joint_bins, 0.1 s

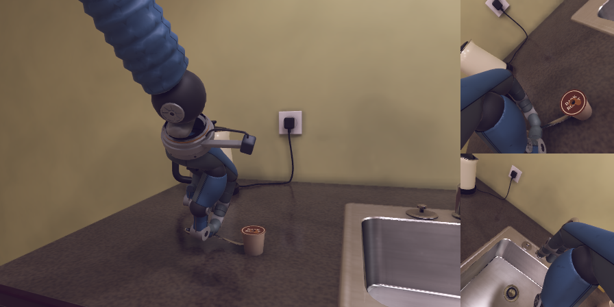R joints 154 58 28 103 -84 -50 35, 693 -485 296, 0 0 -100, 100 0 0, 154, tips 26 -17 196, 37 167 199, 7 168 200, -22 168 194. L joints 122 -25 8 79 -64 -18 78, 811 9 23, 1 18 -98, -100 6 0, 0, tips 30 -63 176, 34 -83 178, 11 -70 111, -19 -66 99. Torso joints 346. Camera 232 -199 279, 96 25 -14, 25 -97 -4

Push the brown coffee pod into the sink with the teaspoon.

128 128 128 128 128 128 128 255 128 128 128 128 128 128 128 128 128 128 128 128 127 128 132 126 125 124 130 1 128 128 128 128 128 128 128 128 128 128 128 128 128
